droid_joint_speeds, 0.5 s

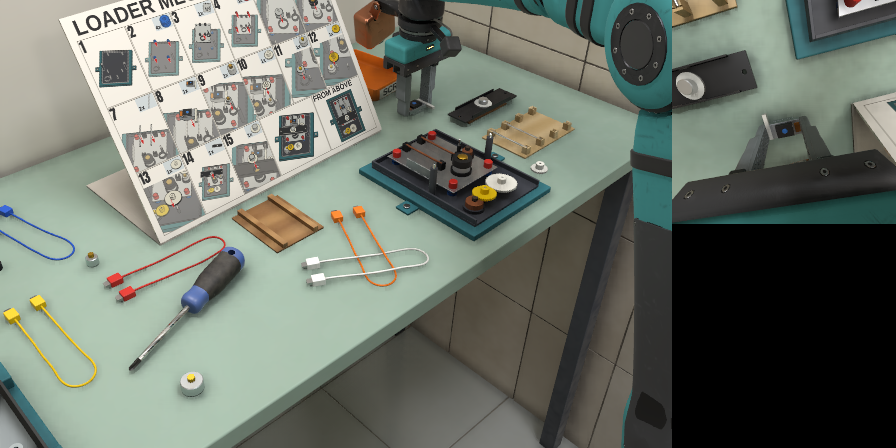R joints -29 15 91 0 74 -22, 709 353 866, 0 0 -100, -78 63 0, 43. Base. Camera -414 302 1460, 79 13 -61, 16 -99 0

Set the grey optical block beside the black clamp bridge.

[0.00, 0.00, 0.00, 0.00, 0.00, 0.00, 0.47, 0.000, 0.000, 0.000]
